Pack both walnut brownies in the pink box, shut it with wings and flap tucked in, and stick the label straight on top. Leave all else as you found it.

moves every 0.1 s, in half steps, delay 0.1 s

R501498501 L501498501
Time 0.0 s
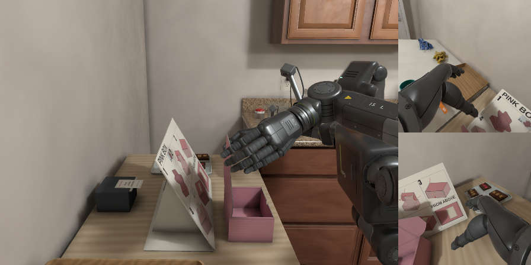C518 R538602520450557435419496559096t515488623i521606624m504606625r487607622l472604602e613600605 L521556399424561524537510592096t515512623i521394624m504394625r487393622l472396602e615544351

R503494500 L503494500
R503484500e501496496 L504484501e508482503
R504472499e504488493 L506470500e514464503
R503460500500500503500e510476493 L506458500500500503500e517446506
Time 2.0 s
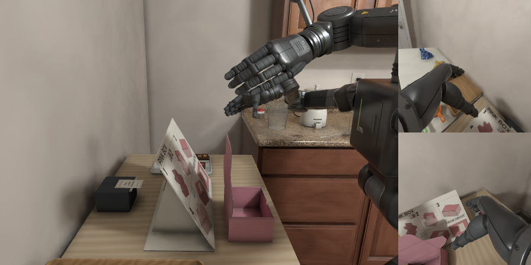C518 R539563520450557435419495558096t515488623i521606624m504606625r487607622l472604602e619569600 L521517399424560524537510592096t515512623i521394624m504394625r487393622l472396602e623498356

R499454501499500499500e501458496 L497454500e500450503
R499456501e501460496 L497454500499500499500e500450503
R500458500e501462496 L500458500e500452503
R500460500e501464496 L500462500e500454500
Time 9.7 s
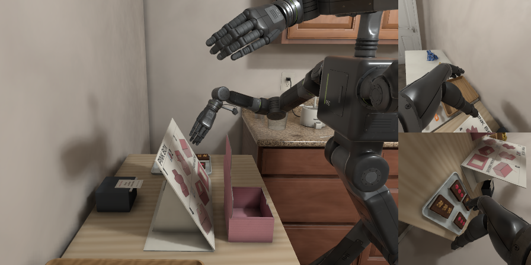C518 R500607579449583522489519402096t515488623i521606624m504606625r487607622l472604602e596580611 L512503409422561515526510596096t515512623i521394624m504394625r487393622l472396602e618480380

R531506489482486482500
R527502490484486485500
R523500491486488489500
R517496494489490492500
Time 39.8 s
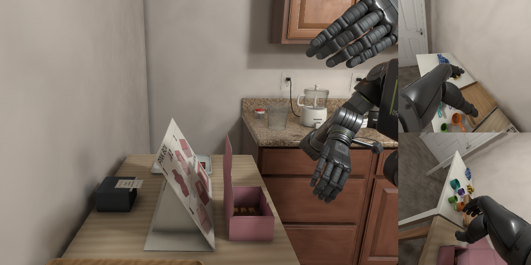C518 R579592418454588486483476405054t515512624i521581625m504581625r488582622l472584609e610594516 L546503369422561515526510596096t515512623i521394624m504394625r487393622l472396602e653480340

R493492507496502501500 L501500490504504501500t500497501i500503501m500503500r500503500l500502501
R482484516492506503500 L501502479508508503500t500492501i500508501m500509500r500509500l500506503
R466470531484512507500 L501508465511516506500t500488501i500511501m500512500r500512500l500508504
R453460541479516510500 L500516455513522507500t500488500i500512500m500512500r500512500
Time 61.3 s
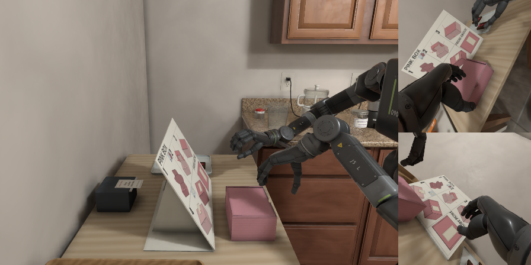C518 R536600510423558474455421458026t515526624i521567625m504568625r488568622l473570610e643574582 L559601446490599498585508448072t515497624i521409626m504410626r488409622l472408608e617593373

R475510559521502484500e487458518
R478504562518500484500e490458518
R480496565517498486500e493456518
R482484567516498487500e493452518
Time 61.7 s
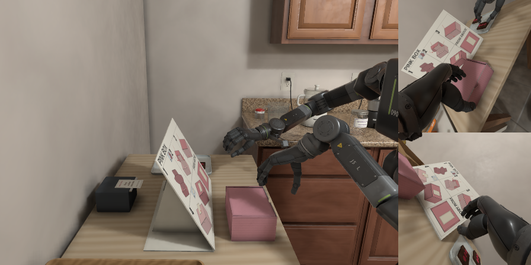C518 R531604522430569483447433448026t515526624i521567625m504568625r488568622l473570610e640566585 L559601446490599498585508448072t515497624i521409626m504410626r488409622l472408608e617593373

R483472565513498493500
R485462564510496496500
R486454562506496500500e503454517
R486444562501498504500e504454516
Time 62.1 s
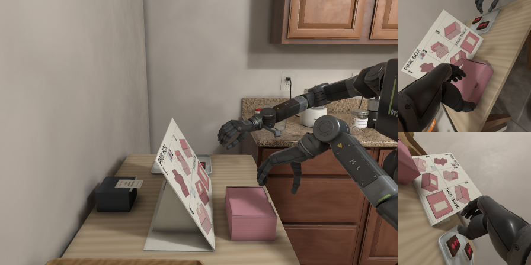C518 R528600535434574488444441441026t515526624i521567625m504568625r488568622l473570610e640557588 L559601447490599498585508448072t515497624i521409626m504410626r488409622l472408608e617593373

R486436559499498507500e507462513
R486426559497500511500e513462513
R490432552496500513500e510468510
R492432548496502516500e516472510
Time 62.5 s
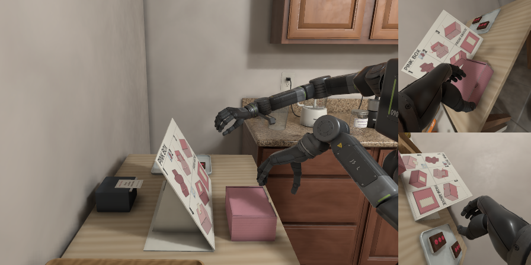C518 R525588548431572487447439441026t515526624i521567625m504568625r488568622l473570610e641549591 L559601446490599498585508448072t515497624i521409626m504410626r488409622l472408608e617593373

R493434547496502516500e514474508
R494442540497504514500e509482506
R496450535499504513500e507486504
R497460525499502510500e506492503
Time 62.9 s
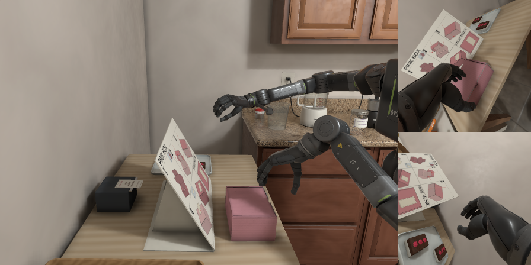C518 R523576557424564487453433443026t515526624i521567625m504568625r488568622l473570610e643544593 L559601446490599498585508448072t515497624i521409626m504410626r488409622l472408608e617593373

R499472518499502507500e508492503
R501484507499502504500
hold
hold
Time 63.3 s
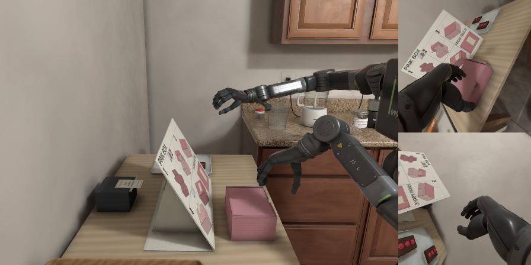C518 R522570562421560487456430445026t515526624i521567625m504568625r488568622l473570610e645542593 L559601446490599498585508448072t515497624i521409626m504410626r488409622l472408608e617593373

hold
B501498503
B505491512
R500498500 B511481526
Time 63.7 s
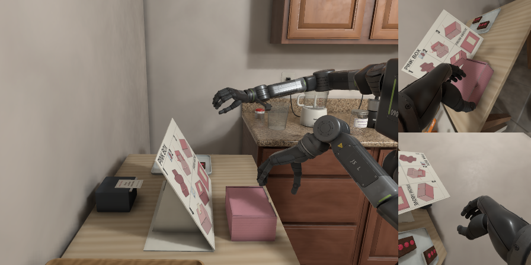C518 R521570561421560487456429444026t515526624i521567625m504568625r488568622l473570610e644543594 L559601446490599498585508449072t515497624i521409626m504410626r488409622l472408608e617593373

B518471540
B524462552
B529455561
B532450569
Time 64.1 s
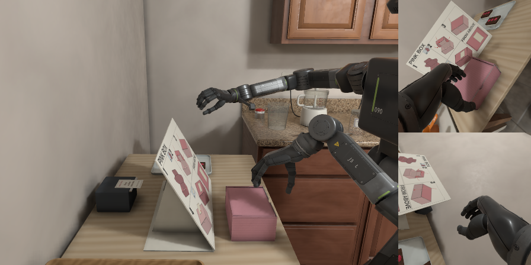C518 R501569555423560477464429439026t515526624i521567625m504568625r488568622l473570610e622543602 L554601446490599497591508460072t515497624i521409626m504410626r488409622l472408608e619593380

B534449572
B535448574
B533449571
B531452567
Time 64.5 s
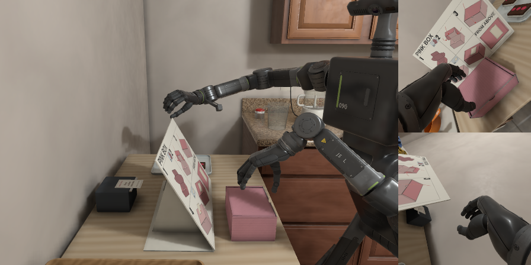C518 R468570539430560460478429433026t515526624i521567625m504568625r488568622l473570610e578543611 L543601444491599495598508481072t515497624i521409626m504410626r488409622l472408608e622593393

B527458559
B522465549
B516475535
B510484521
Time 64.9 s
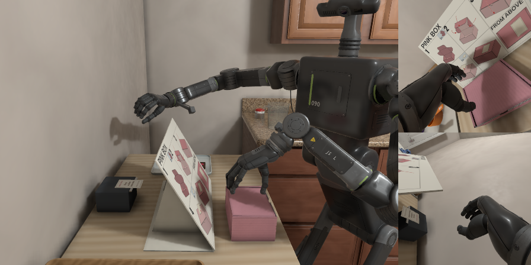C518 R444570520438560449490429430026t515526624i521567625m504568625r488568622l473570610e535542610 L535601440492599493600507498072t515497624i521409626m504410626r488409622l472408608e623593405

hold
hold
hold
hold
